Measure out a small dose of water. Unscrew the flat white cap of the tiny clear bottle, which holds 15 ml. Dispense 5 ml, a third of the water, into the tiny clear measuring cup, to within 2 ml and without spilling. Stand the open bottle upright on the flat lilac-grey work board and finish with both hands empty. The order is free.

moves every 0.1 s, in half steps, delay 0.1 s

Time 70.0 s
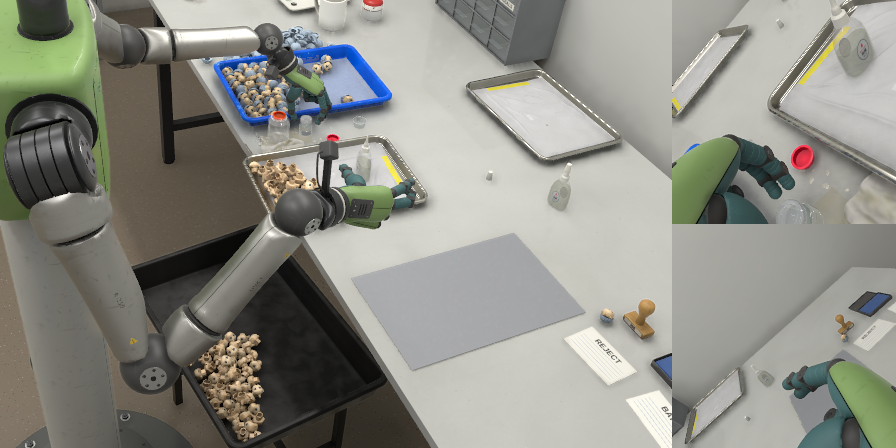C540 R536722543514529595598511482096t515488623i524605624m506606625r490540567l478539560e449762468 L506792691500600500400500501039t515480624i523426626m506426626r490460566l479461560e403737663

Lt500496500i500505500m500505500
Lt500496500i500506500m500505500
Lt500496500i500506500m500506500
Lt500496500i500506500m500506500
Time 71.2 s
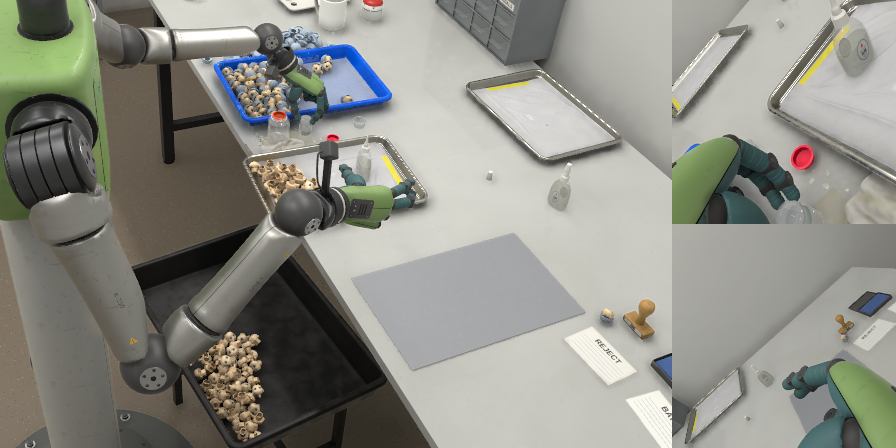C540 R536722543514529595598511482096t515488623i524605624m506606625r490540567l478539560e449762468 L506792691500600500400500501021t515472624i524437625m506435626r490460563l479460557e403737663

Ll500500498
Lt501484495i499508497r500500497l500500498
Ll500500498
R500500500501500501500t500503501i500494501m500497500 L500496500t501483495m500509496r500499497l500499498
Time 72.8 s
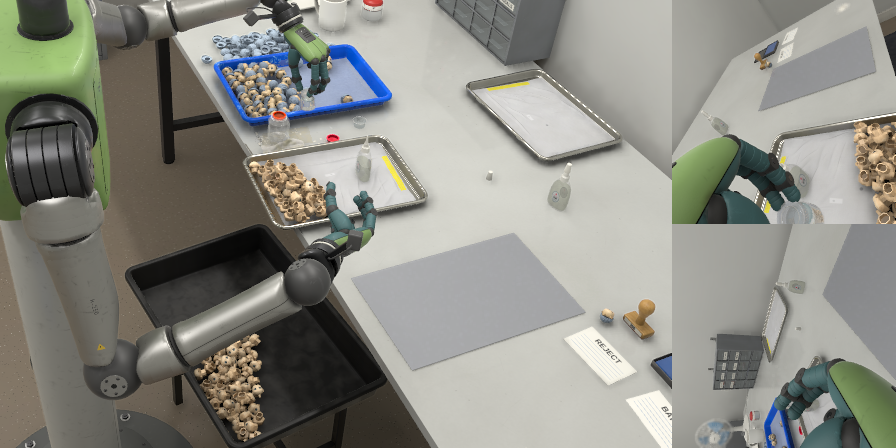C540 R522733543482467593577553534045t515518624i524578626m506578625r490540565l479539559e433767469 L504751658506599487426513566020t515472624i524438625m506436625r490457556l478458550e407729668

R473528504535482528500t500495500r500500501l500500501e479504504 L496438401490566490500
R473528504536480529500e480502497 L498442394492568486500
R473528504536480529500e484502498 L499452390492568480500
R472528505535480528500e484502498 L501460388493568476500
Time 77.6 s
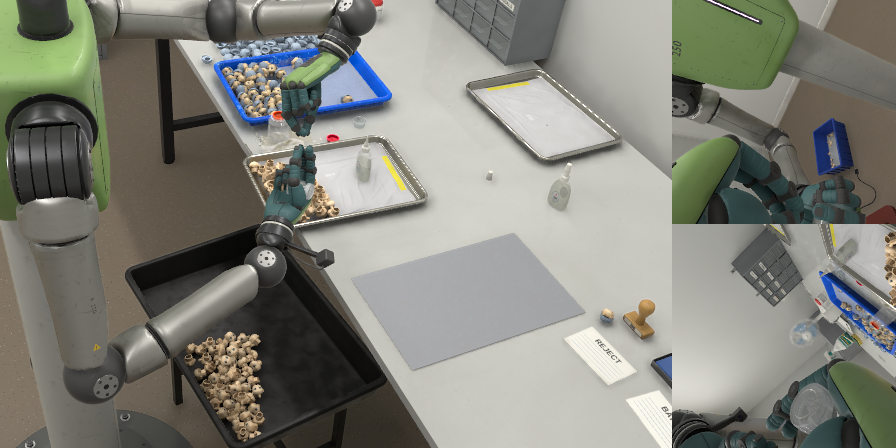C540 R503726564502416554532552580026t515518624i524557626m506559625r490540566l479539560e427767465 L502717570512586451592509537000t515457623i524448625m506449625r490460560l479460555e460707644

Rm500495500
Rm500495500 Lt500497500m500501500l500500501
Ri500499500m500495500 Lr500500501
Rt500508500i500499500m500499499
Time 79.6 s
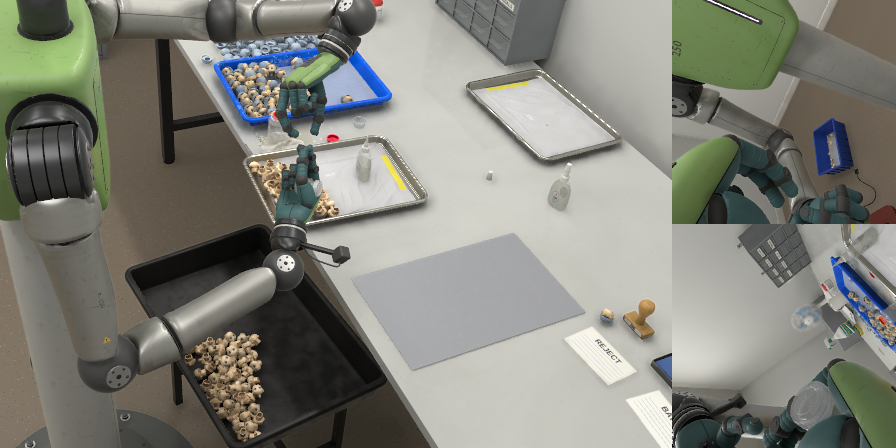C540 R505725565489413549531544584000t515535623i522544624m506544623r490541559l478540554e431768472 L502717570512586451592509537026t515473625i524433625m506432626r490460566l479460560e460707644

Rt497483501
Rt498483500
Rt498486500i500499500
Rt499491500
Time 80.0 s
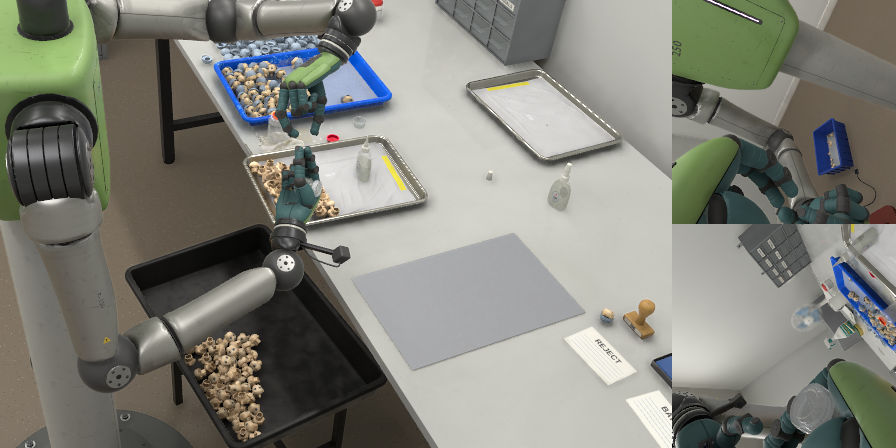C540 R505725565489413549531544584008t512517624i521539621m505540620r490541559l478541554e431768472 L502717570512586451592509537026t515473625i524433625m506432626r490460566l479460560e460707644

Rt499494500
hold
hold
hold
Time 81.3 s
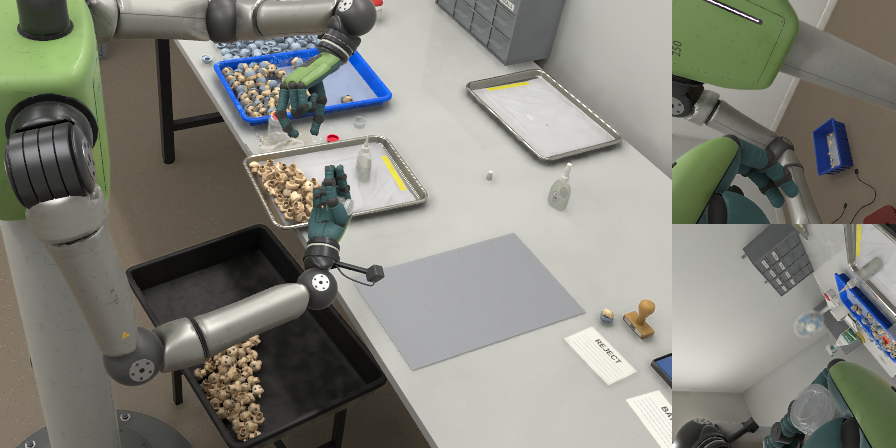C540 R524731559489413549531543585018t510505624i521538621m505540620r490541559l478541554e446765476 L502717570512586451592509537026t515473625i524433625m506432626r490460566l479460560e460707644

R580510479
R580508479
R580508479
R577510479
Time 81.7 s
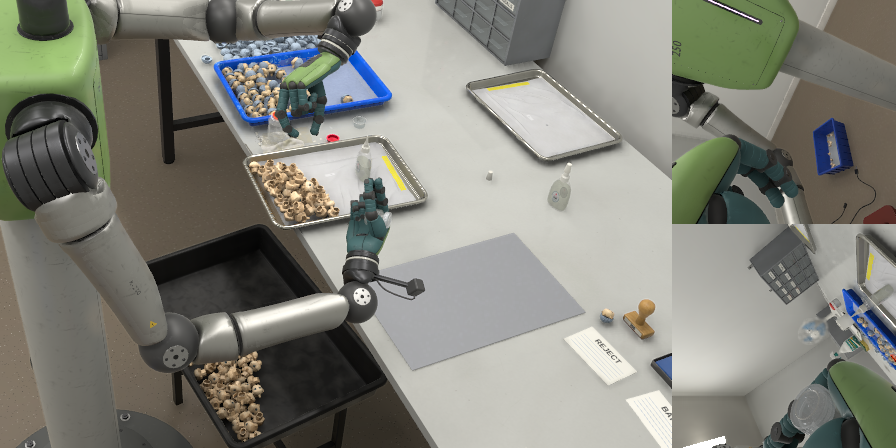C540 R541733554489413548531543585018t510505624i521538621m505540620r490541559l478541554e460759480 L502717570512586451592509537026t515473625i524433625m506432626r490460566l479460560e460707644

R575510480
R571508482
R558506486
R543504490
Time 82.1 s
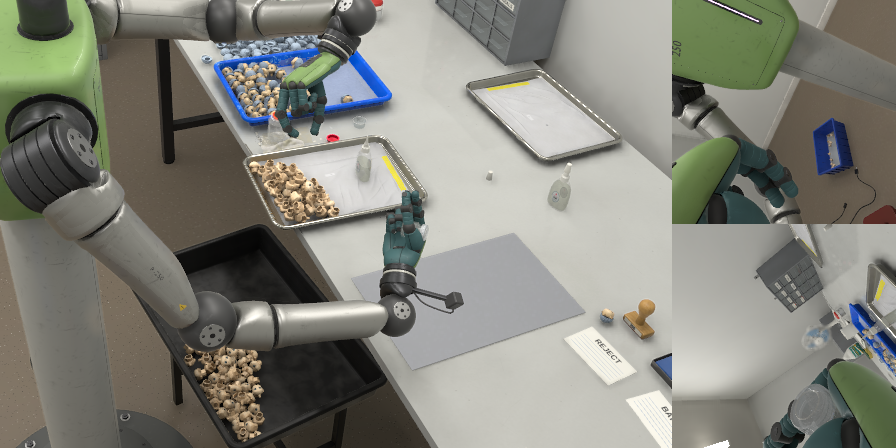C540 R557735550488413548531543585018t510505624i521538621m505540620r490541559l478541554e474749485 L502717570512587451592509537026t515473625i524433625m506432626r490460566l479460560e460707644

R523502495
hold
hold
Ri501504502m500504501
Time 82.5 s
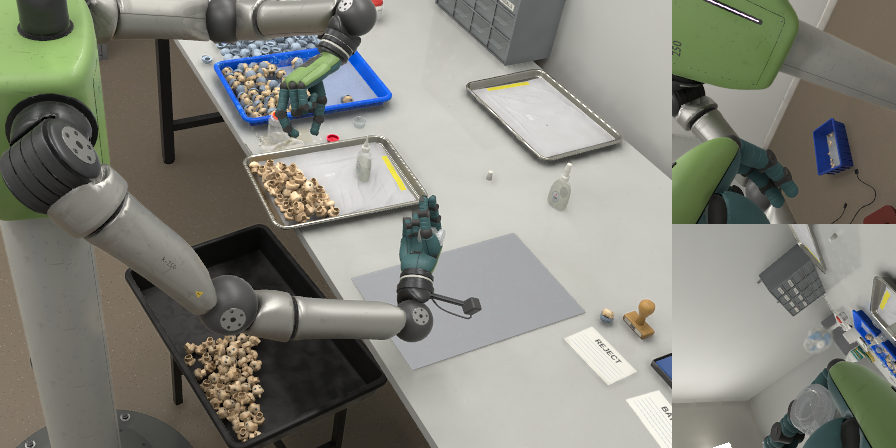C540 R561735550489413548531543585018t510505624i521538621m505540620r490541559l478541554e477747486 L502717570512586451592509537026t515473625i524433625m506432626r490460566l479460560e460707644

Rm499496497
Rm499492494
Ri501504501m499492494
Ri500504502m500493494
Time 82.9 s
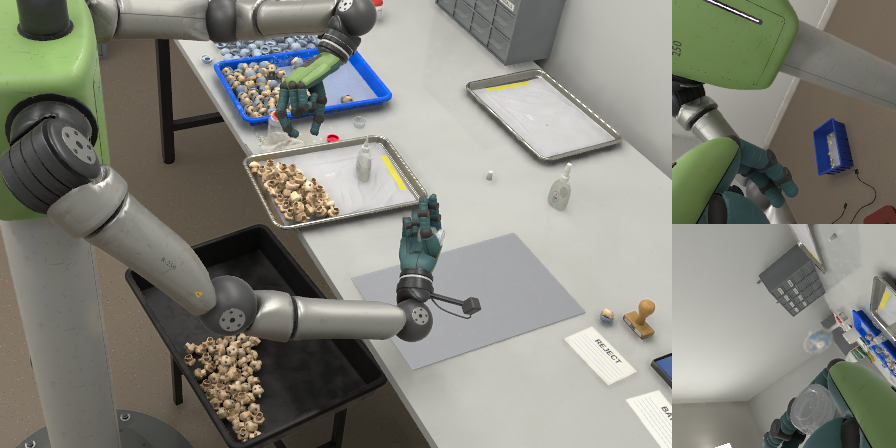C540 R561735550489413548531543585018t510505624i522542623m504535616r490541559l478541554e477747486 L502717570512586451592509537026t515473625i524433625m506432626r490460566l479460560e460707644

Rm500495495
Rm501496495
Ri500504501
Ri500504501m501499497
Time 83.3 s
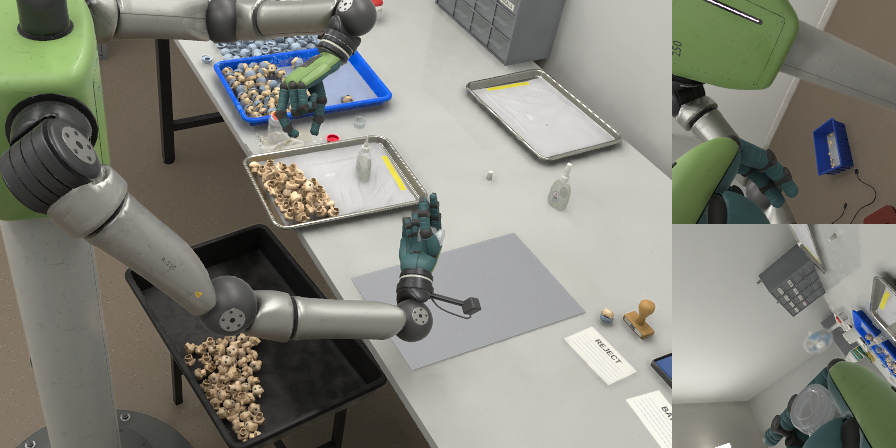C540 R561735550489413548531543585017t510505624i522546624m505529610r490541559l478541554e477747486 L502717570512586451592509537026t515473625i524433625m506432626r490460566l479460560e460707644

Ri500504501m500499497
Ri500504501m500499497
Rm500499497
Ri500504501m500504501
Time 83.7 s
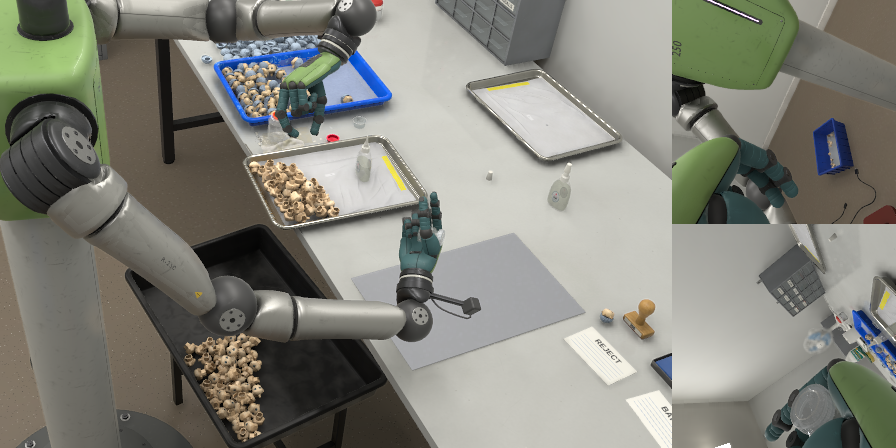C540 R561736550489413548531543585019t510505624i521551625m505528606r490541559l478541554e477747486 L502717570512586451592509537026t515473625i524433625m506432626r490460566l479460560e460707644

Ri500502500m500500498
Ri500498499m500498496
hold
Ri500496498m500498496
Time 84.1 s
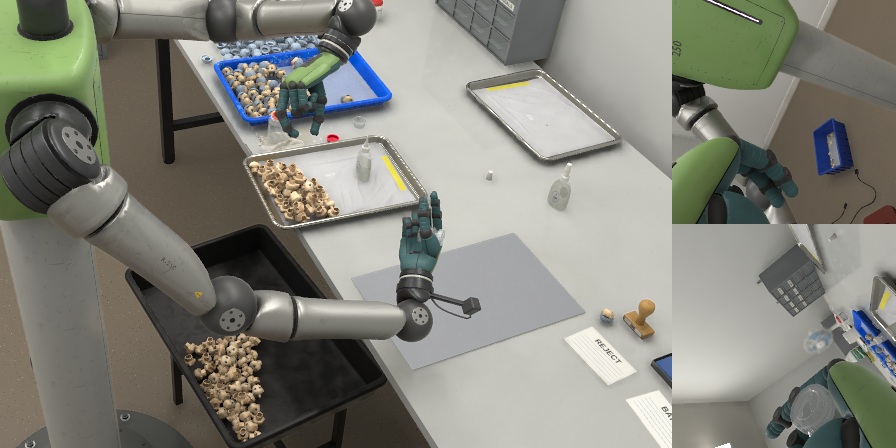C540 R561736550489413548531543585018t510505624i522551625m505527602r490541559l478541554e477747486 L502717570512586451592509537026t515473625i524433625m506432626r490460566l479460560e460707644

Rm500499497
Ri500497498m500500497
Ri499497498m500500497
Ri499497498m500500497
Ri499497498m500500497
Ri500497498m500500497
Ri500497498m500500497
Rm500500497
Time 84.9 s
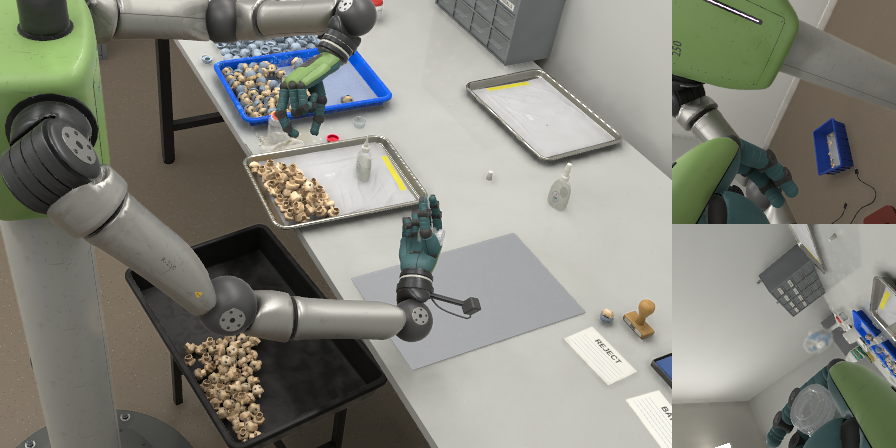C540 R561735550489413548531543585014t510505624i521542619m505526593r490541559l478541554e477747486 L502717570512586451592509537026t515473625i524433625m506432626r490460566l479460560e460707644

Ri500498498m500500497
Rm500500497
Ri500498498m500500497
Ri499498498m500500497
Ri499498498m500500497
Ri500498498m500500497
Ri500498498m500501497
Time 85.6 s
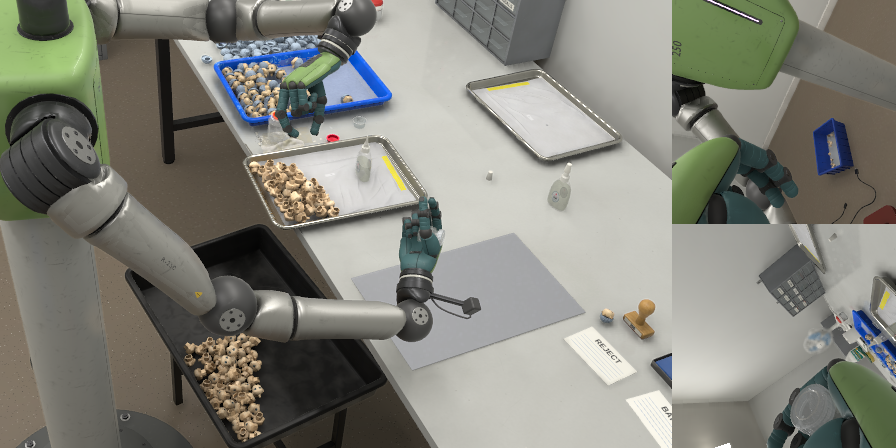C540 R561735550489413548531543585012t510505624i520539616m505526588r490541559l478541554e477747486 L502717570512586451592509537026t515473625i524433625m506432626r490460566l479460560e460707644

Ri500498498
Ri500498498m500501498
Ri500499498m500501497
Ri500502500m500503500
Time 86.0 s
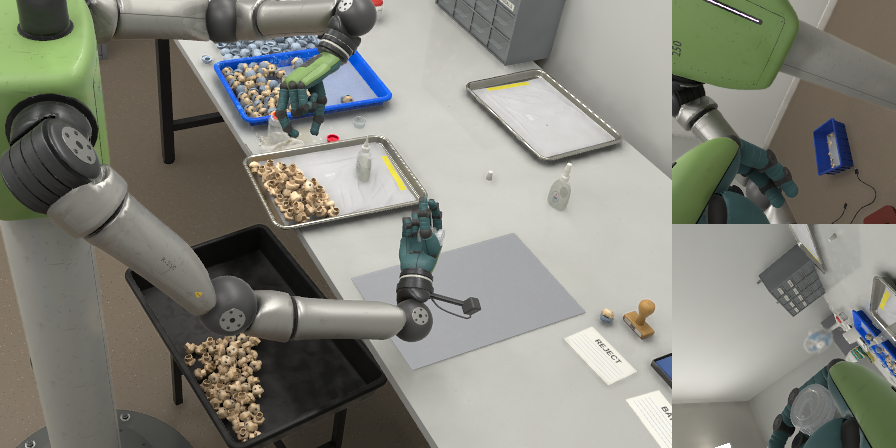C540 R561735550489413548531543585012t510505624i520537614m505527585r490541559l478541554e477747486 L502717570512586451592509537026t515473625i524433625m506432626r490460566l479460560e460707644

Ri500500498m500501497
Ri500498497m500500496
hold
Ri500497497m500500497
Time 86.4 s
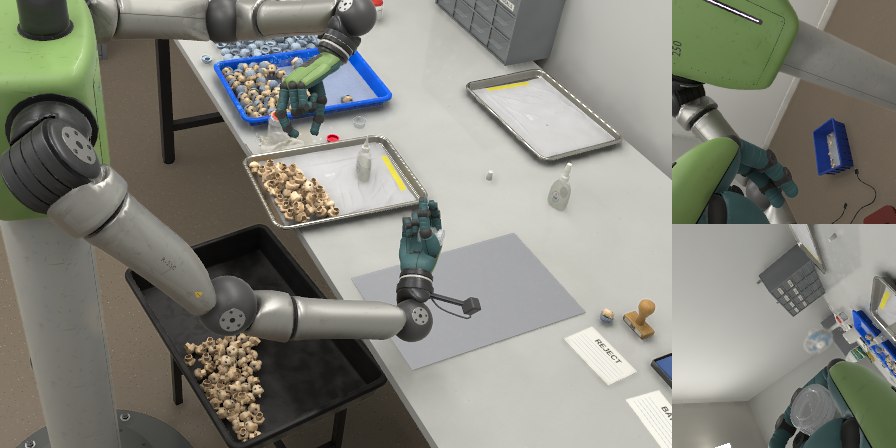C540 R561735550489413548531543585012t510505624i520537611m505528582r490541559l478541554e477747486 L502717570512586451592509537026t515473625i524433625m506432626r490460566l479460560e460707644

Ri499498497m500501497
hold
Ri499499498m500501498
Ri500499497m500501498
Rm500501498
Ri500499497m500501498
Ri500499497m500502498
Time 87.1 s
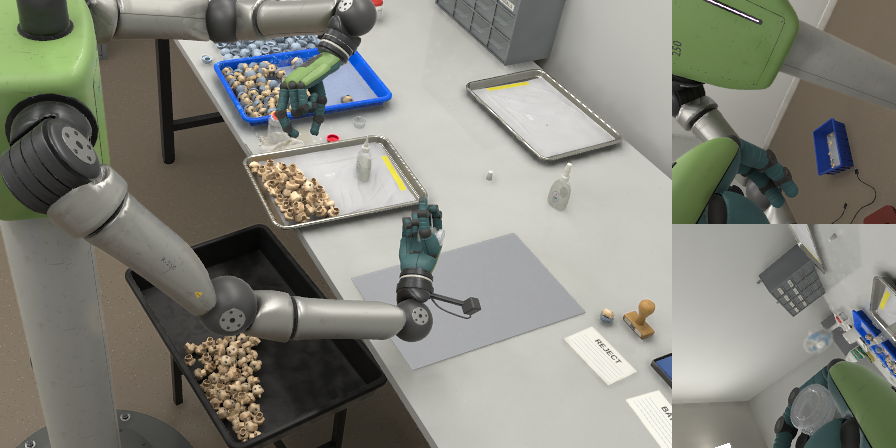C540 R561735550489413548531543585011t510505624i519532604m506530576r490541559l478541554e477747486 L502717570512586451592509537026t515473625i524433625m506432626r490460566l479460560e460707644

Ri500499497
Ri500500498m500502498
Ri500499497m500501497
Ri500499497m500501497
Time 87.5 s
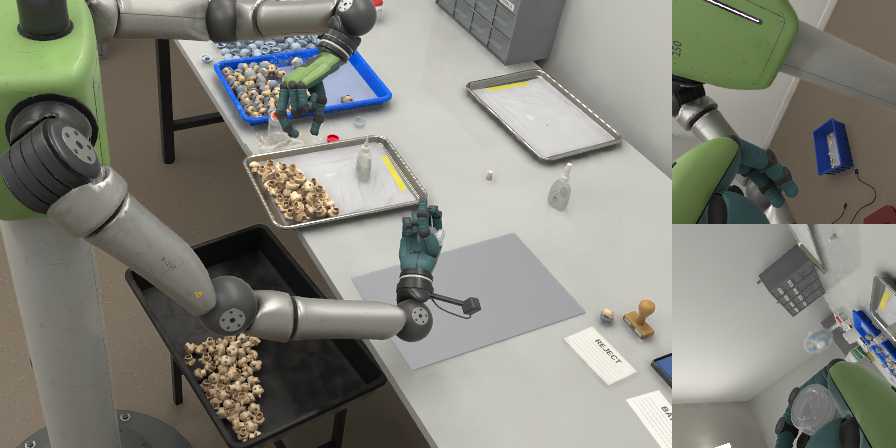C540 R561735550489413548531543585012t510505624i519531601m506532573r490541559l478541554e477747486 L502717570512586451592509537026t515473625i524433625m506432626r490460566l479460560e460707644

Ri500499497m500501497
Ri500499497m500501497
Ri500499497
Ri500499497
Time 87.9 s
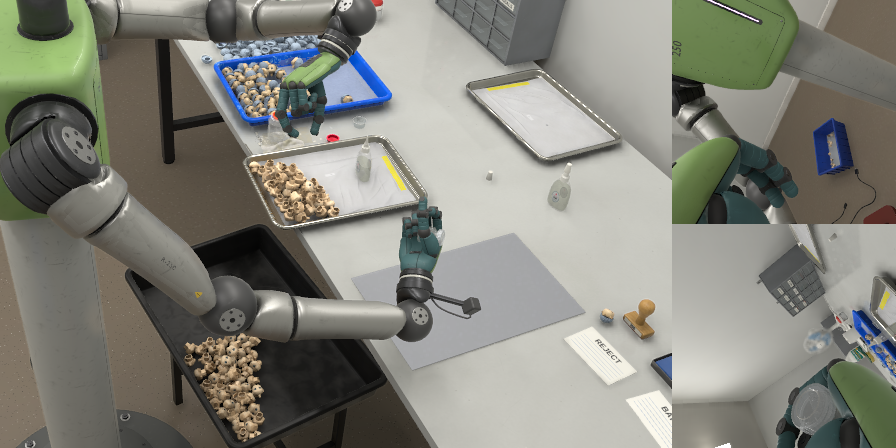C540 R561735550489413548531543585011t510505624i519530597m505533572r490541559l478541554e477747486 L502717570512586451592509537026t515473625i524433625m506432626r490460566l479460560e460707644

Ri500499497
Ri500500497
hold
Ri500500498
Ri500500497
hold
R501500499499502499500i500500497
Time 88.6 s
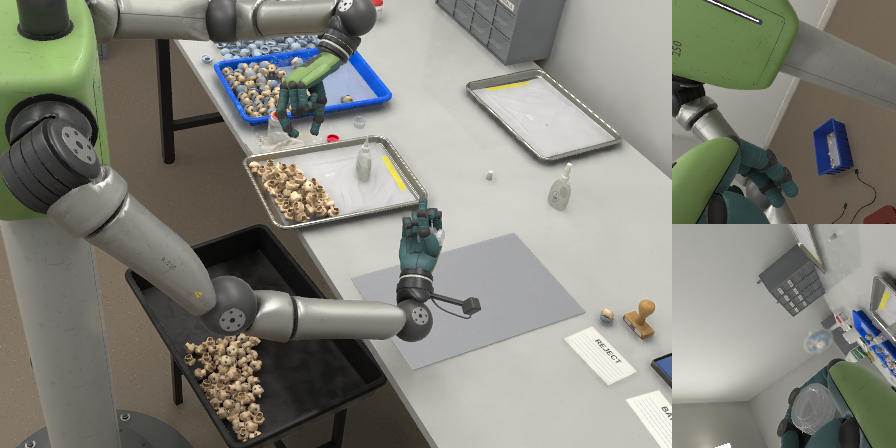C540 R561735550489413548531543585011t510505624i519529591m505533572r490541559l478541554e477747486 L502717570512586451592509537026t515473625i524433625m506432626r490460566l479460560e460707644

R501502499494506494500i500500497
R501502499489510488500
R503502497483516480500i500500497
R503502497479522476500i500500497e485512470
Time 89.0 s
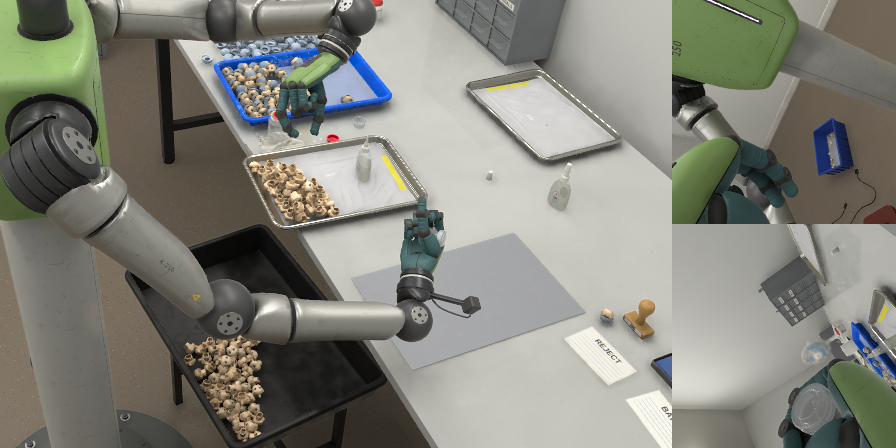C540 R561736549485418556541546578011t510505624i519530587m505533572r490541559l478541554e476748484 L502717570512586451592509537026t515473625i524433625m506432626r490460566l479460560e460707644

R503502497477526473500
R501502496475526471500i500500498
R501502496475526471500i500501498
R503500497472528471500i500501498
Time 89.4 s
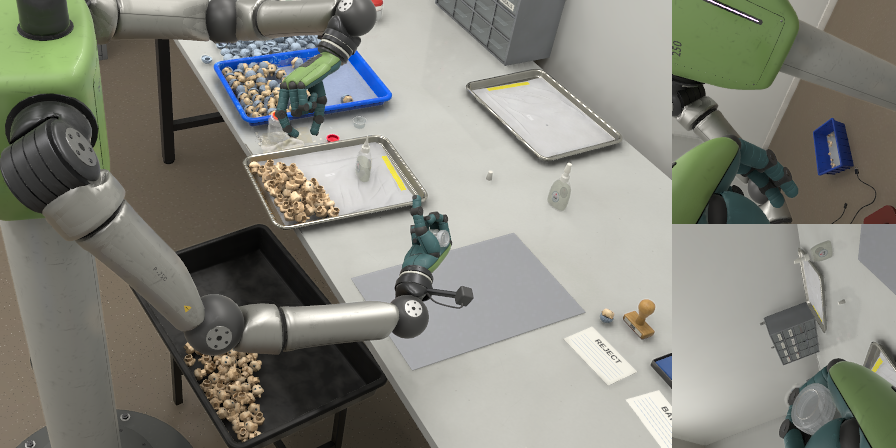C540 R562737549482434573565547559011t510505624i519530584m505533572r490541559l478541554e471751478 L502717570512586451592509537026t515473625i524433625m506432626r490460566l479460560e460707644

R501500499474528473500i500501498
R500502497475526471500i500500497
R500502497475526471500i500500497
R501500499474528470500
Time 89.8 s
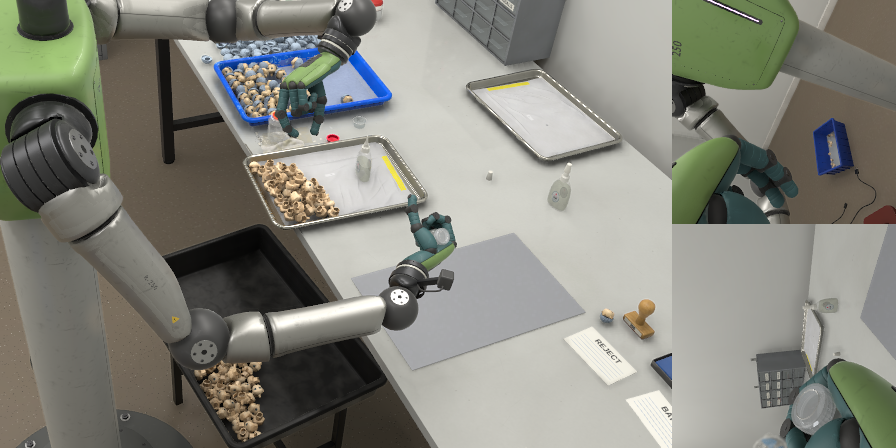C540 R562738549487453587585540535012t510505624i519530581m505533572r490541559l478541554e466754473 L502717570512586451592509537026t515473625i524433625m506432626r490460566l479460560e460707644

R500500500475528471500i500501498
R500500500475526471500i500501498
R499502499475526471500i500501498
R500500500474528470500i500501498
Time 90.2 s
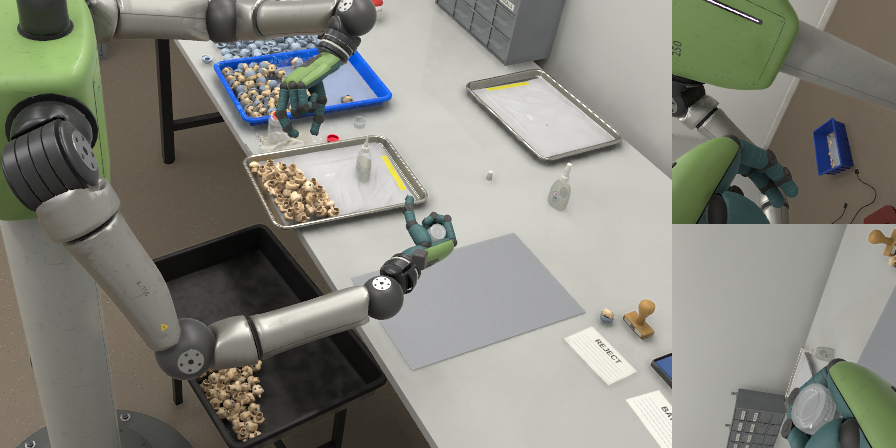C540 R563739549497473596597524509012t510505624i519531578m505533572r490541559l478541554e461757470 L502717570512586451592509537026t515473625i524433625m506432626r490460566l479460560e460707644

R499502501472528471500i500501498
R500504500474524473500i500501498
R503514497468514475500i500501498e506488469
R509520497461502482500i500501498e526472455
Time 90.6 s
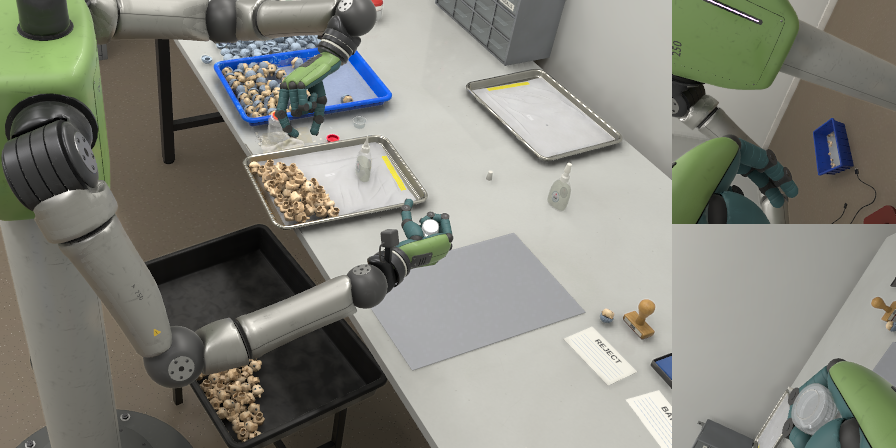C540 R564741550510493599599503490013t510505624i519533576m505533572r490541559l478541554e459757466 L502717570512586451592509537026t515473625i524433625m506432626r490460566l479460560e460707644

R514524495458492491500i500501498
R514530495456486495500i500501498
R516532493456484498500i500501498
R516532496455482499500i500501498
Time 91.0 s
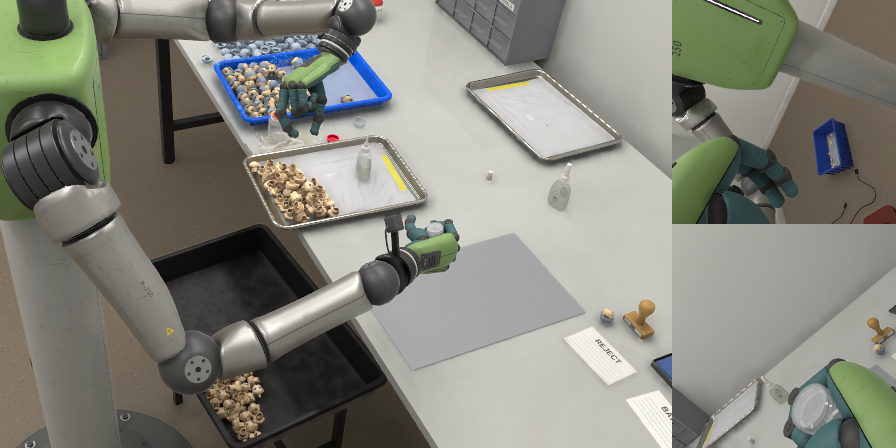C540 R566748549503525597600495499013t510505624i519534573m505533572r490541559l478541554e468748459 L502717570512586451592509537026t515473625i524433625m506432626r490460566l479460560e460707644

R516532496455482499500i501501498
R516532496456482498500i501501498
R514532497456484498500
R516532499453484498500
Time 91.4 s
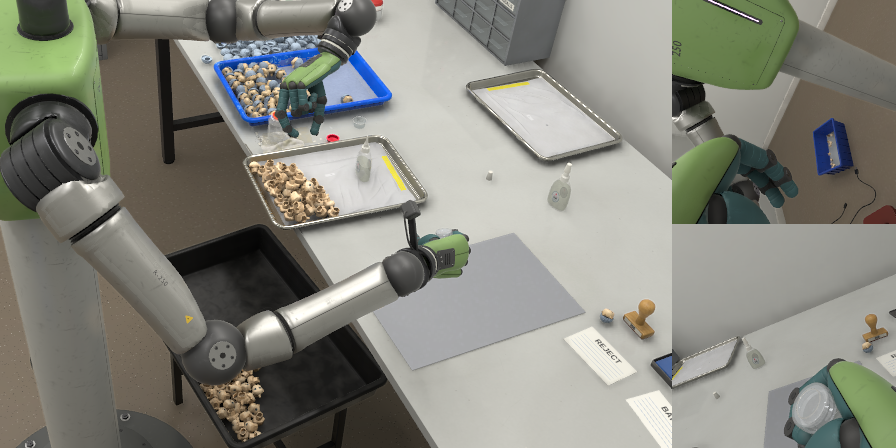C540 R569757548491555583599495513014t510505624i520535572m505533572r490541559l478541554e477740458 L502717570512586451592509537026t515473625i524433625m506432626r490460566l479460560e460707644

R516534499453482498500
R516536499455482496500
R513542499458480493500
R508548500459478489500
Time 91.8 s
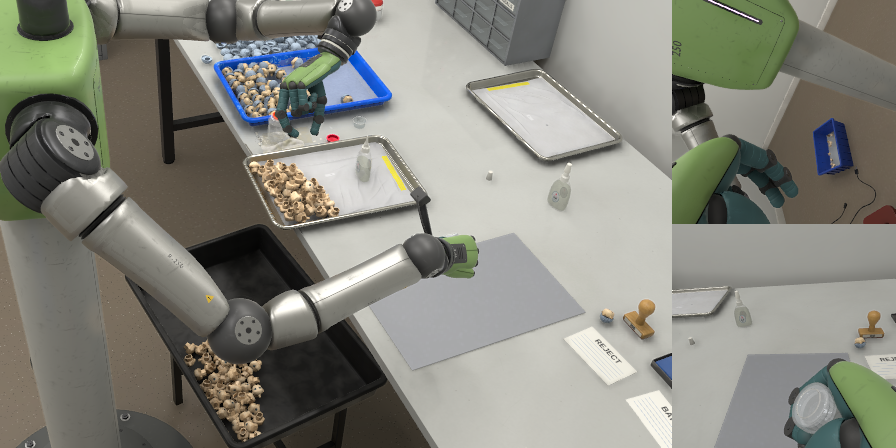C540 R572766547484580558596499528014t510505624i520535572m505533572r490541559l478541554e485732464 L502717570512587451592509537026t515473625i524433625m506432626r490460566l479460560e460707644

R508554500461478485500
R508560500462476484500
R507562502462476484500
R507564502464478482500
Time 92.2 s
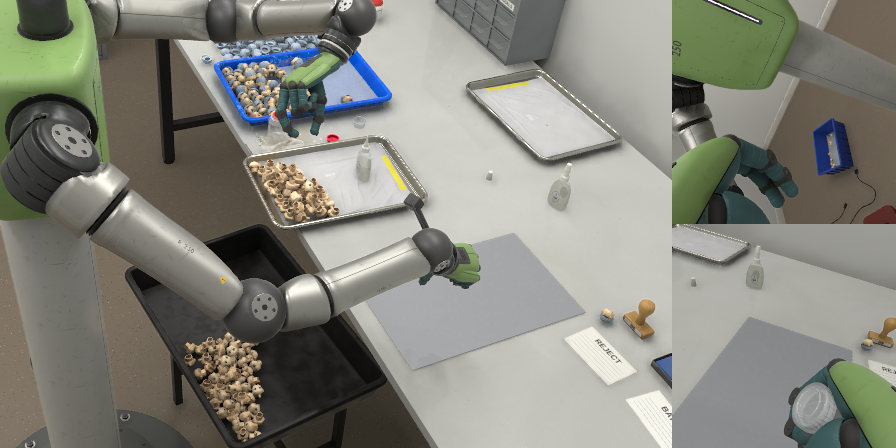C540 R574780546486594530589499545014t510505624i520535572m505533572r490541559l478541554e489730471 L502717570512587451592509537026t515473625i524433625m506432626r490460566l479460560e460707644

R506570500469480485500
R503574500476484490500
R501566501487492493500
R500550500
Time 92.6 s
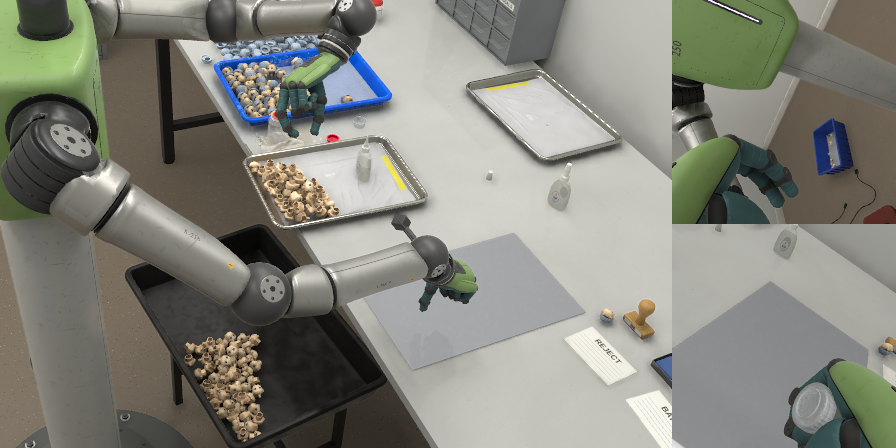C540 R575795545492599512583500555014t510505624i520535572m505533572r490541559l478541554e490731480 L502717570512586451592509537026t515473625i524433625m506432626r490460566l479460560e460707644

R499526499
R500508500
hold
hold
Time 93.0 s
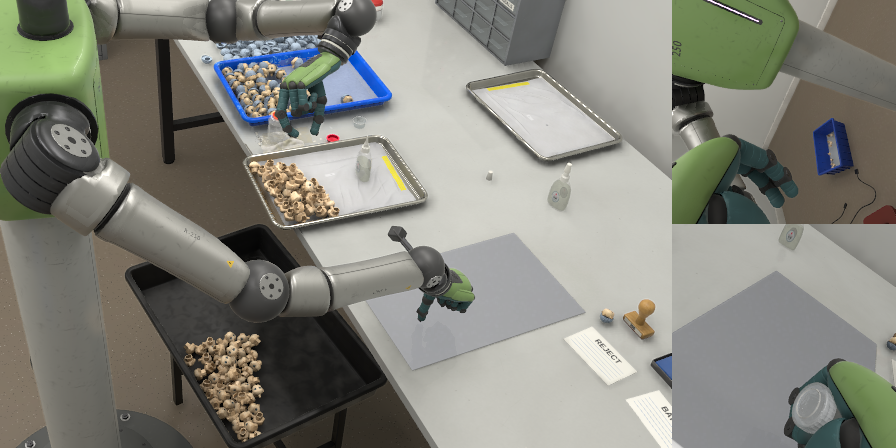C540 R575798545492599512584500555014t510505624i520535572m505533572r490541559l478541554e489732481 L502717570512586451592509537026t515473625i524433625m506432626r490460566l479460560e460707644

Rt493501500i500499503m500501505
Ri501500504m501501506
Ri501501505m501501506
Rt496500499i501501504m501502506
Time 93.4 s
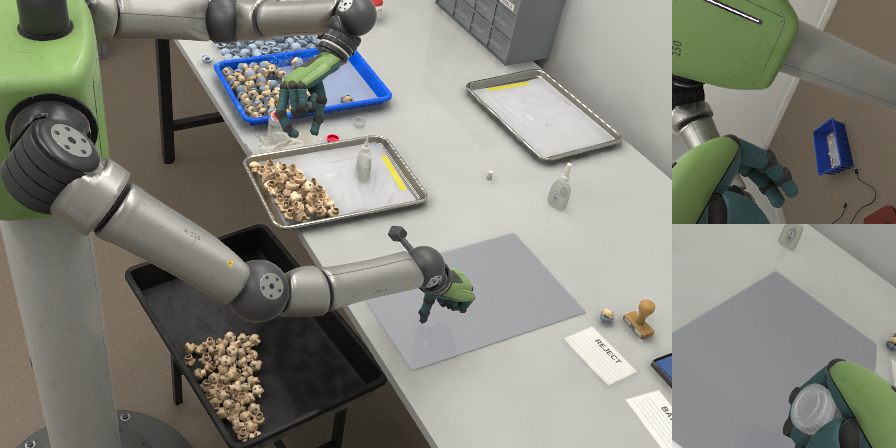C540 R575798545492599512584500555013t504506624i521535576m506534577r490541559l478541554e489732481 L502717570512586451592509537026t515473625i524433625m506432626r490460566l479460560e460707644

Rt497498499i500499503m500502506
Ri499498501m499501504
Rt499499500i499498501m499499503
Rt500501499i499498501m500499502
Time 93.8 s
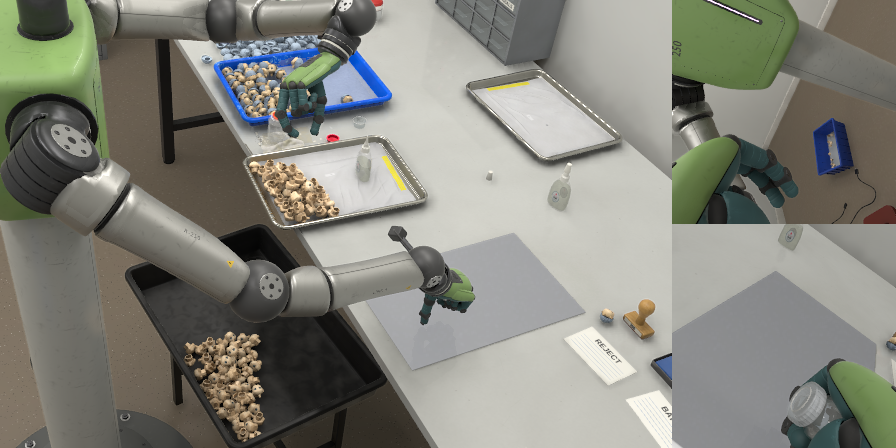C540 R575798545492599512584500555015t501504623i520533579m506535583r490541559l478541554e489732481 L502717570512586451592509537026t515473625i524433625m506432626r490460566l479460560e460707644

Rt501501500m500499502
Rt502501500i500499502m500499502
Rt502501501i500500503m500499503
Ri500500503
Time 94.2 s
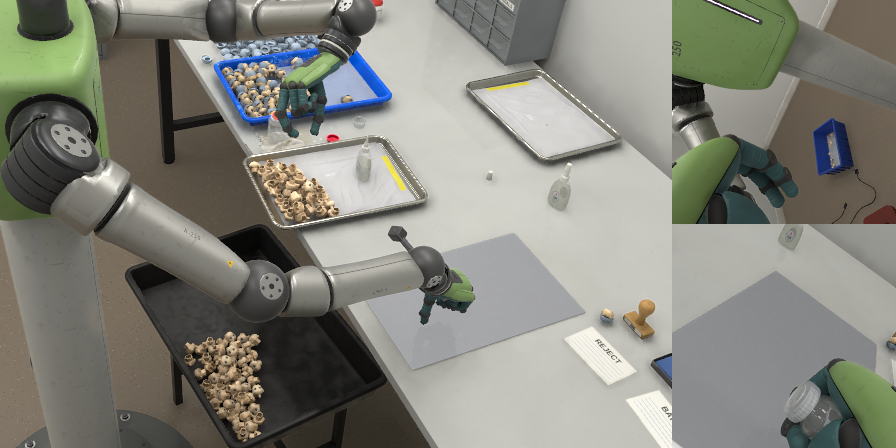C540 R575798545492599512584500555012t503505623i520532582m506533586r490541559l478541554e489732481 L502717570512586451592509537026t515473625i524433625m506432626r490460566l479460560e460707644

Ri500500503m500500503
Ri500499502m500500503
Ri500499502
Ri500499502m500499502
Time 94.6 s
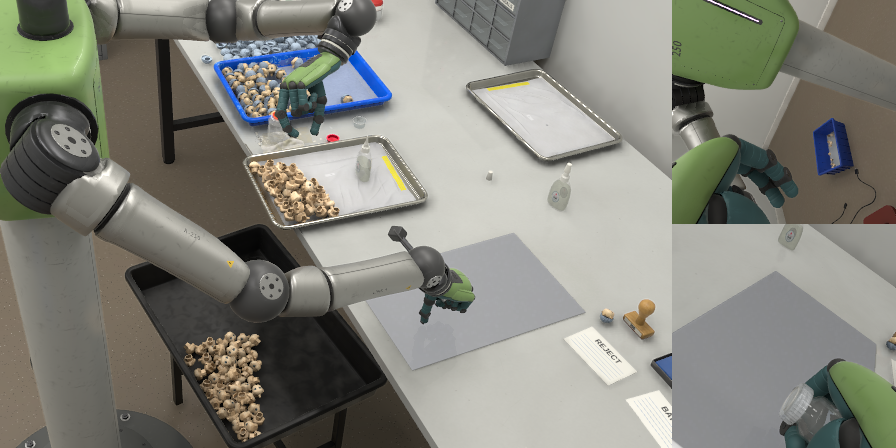C540 R575798545492599512584500555011t503506623i520531585m506533590r490541559l478541554e489732481 L502717570512586451592509537026t515473625i524433625m506432626r490460566l479460560e460707644

Ri500500503m500499503
hold
Ri500500503m500500503
Rt501503500m500500503
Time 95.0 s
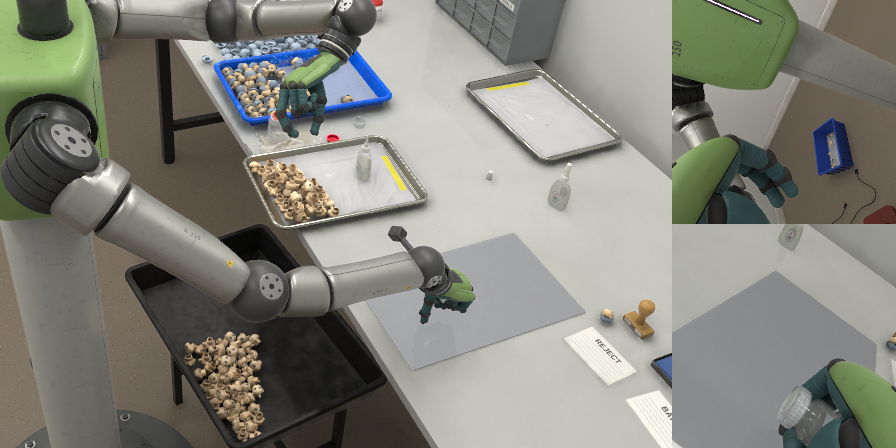C540 R575798545492599512584500555011t503506623i520531588m506532593r490541559l478541554e489732481 L502717570512586451592509537026t515473625i524433625m506432626r490460566l479460560e460707644

Rt502511501i500500502m500500503
Rt502511501i500500502m500500503
Rt502510500i500500502m500500503
Ri500500503
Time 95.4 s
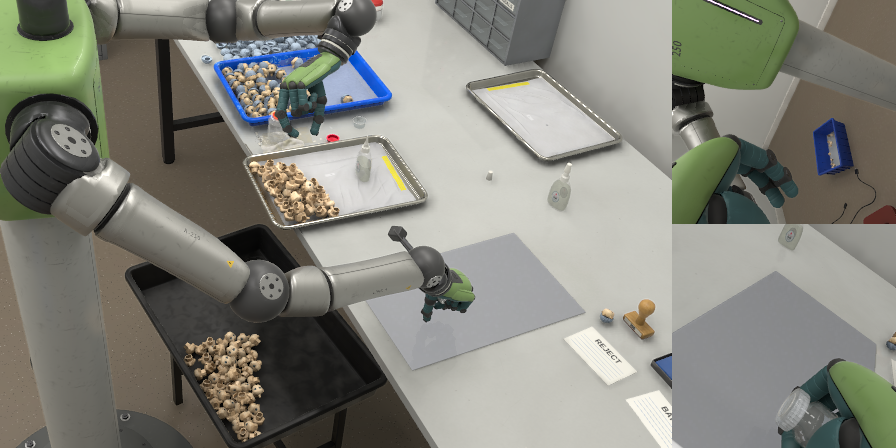C540 R575798545492599512584500555000t505517624i520531591m506532597r490541559l478541554e489732481 L502717570512586451592509537026t515473625i524433625m506432626r490460566l479460560e460707644

Rt501503499
Rt501503500i500500503
hold
Ri500500502
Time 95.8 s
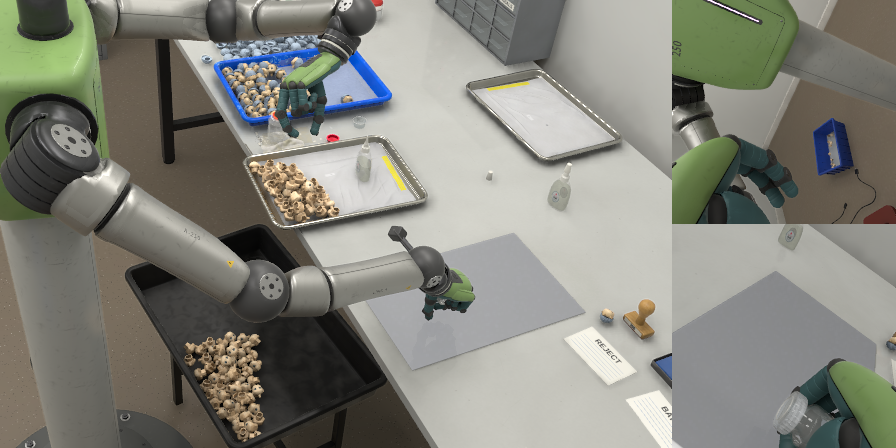C540 R575798545492599512584500555000t507521624i520531595m506532598r490541559l478541554e489732481 L502717570512586451592509537026t515473625i524433625m506432626r490460566l479460560e460707644

Ri500500503
hold
Ri500500502
hold
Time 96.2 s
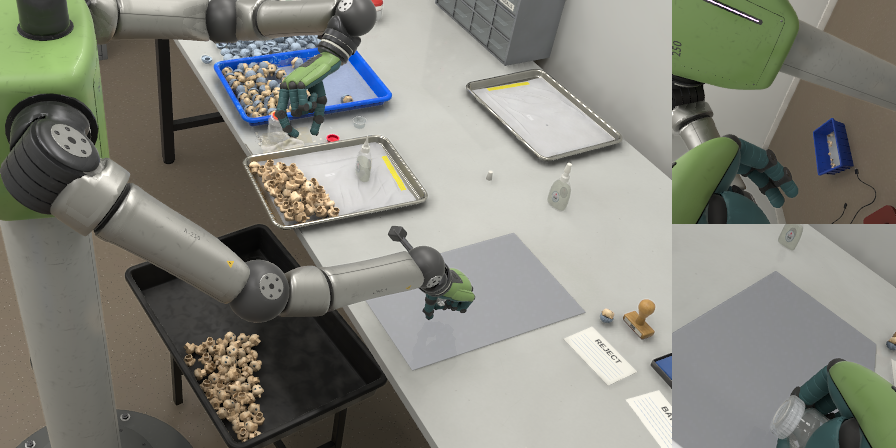C540 R575798545492599512584500555000t507521624i520532598m506532598r490541559l478541554e489732481 L502717570512586451592509537026t515473625i524433625m506432626r490460566l479460560e460707644

hold
Rt508496501i501514517m499518520r500499507l501498506
Rt508501500i504532527m500531527
Rt507505500m501529523
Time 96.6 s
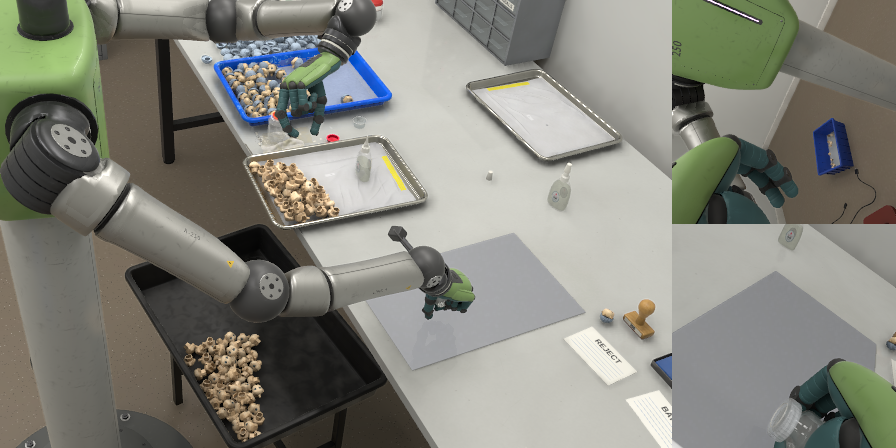C540 R575798545492599512584500555011t512519624i521544615m505547616r490540564l479539558e489732481 L502717570512586451592509537026t515473625i524433625m506432626r490460566l479460560e460707644

Rt503505500l500500501
Rt501496500i501505502m501503502
Rt501504499i499495499m500495499r500500498l500501498
Rt500499500i500500501m500501500r501500500l501500500
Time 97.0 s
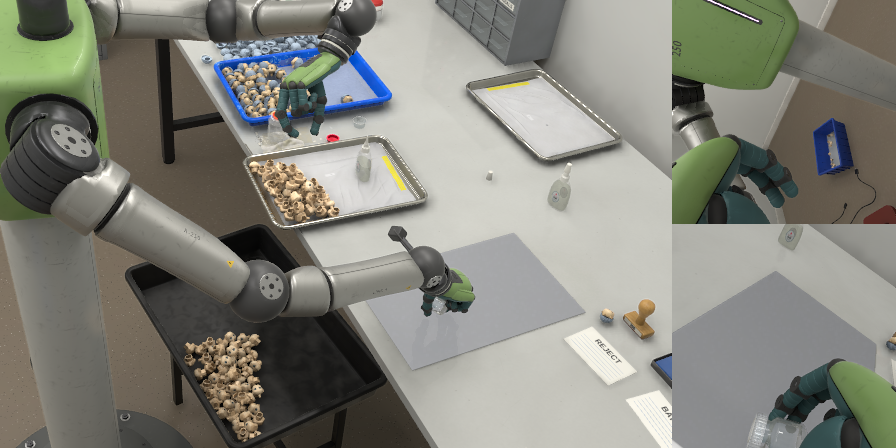C540 R575798545492599512584500555026t515521624i524562625m506561625r490540566l479539559e489732481 L502717570512586451592509537026t515473625i524433625m506432626r490460566l479460560e460707644

Rt500506500i500501500m500502500
Rt500506499i500498499m500499499
Rt501512497i499493497m500493498r500500497l500500498
Rt502517496i498489497m499490497
